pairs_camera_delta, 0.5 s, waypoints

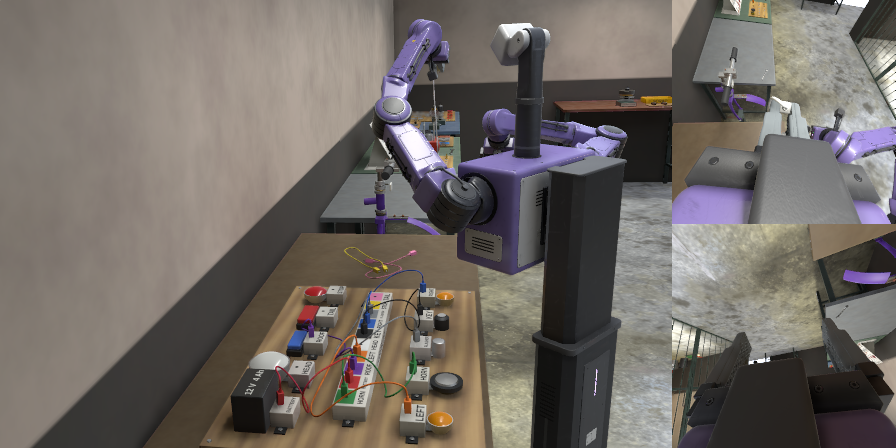R 548 -184 2116, 24 62 75, -94 -6 35, 94. L 314 -483 1954, 33 19 92, 94 6 -35, 12. Base. Camera 749, -4 -96 -29

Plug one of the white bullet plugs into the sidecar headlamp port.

R: position x=+0 y=+0 z=+0 grip=+1 | L: position x=+28 y=+103 z=+75 rotation rx=-0.3 ry=+0.0 rz=-0.3 grip=-12 | base forward=+0 left=+0 turn_left=+0.0
